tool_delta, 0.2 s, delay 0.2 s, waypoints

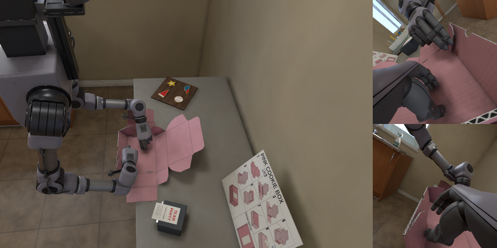R -216 1203 771, -15 89 43, -3 -43 90, 41, tips 14 19 124, 23 75 126, 5 75 126, -11 40 66, -27 38 60. L -140 1234 886, 10 100 1, -25 1 97, 41, tips 15 -18 124, 23 -75 125, 5 -75 126, -11 -40 66, -27 -38 59. Base. Camera 1252, 6 76 65, 100 -8 0

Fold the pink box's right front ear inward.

R488494472500500500500t501500501i500500500m500501500r500500501l500500500 L505502511502501500505t501504501i500500500m500500500r500500499l500500500 B500500500
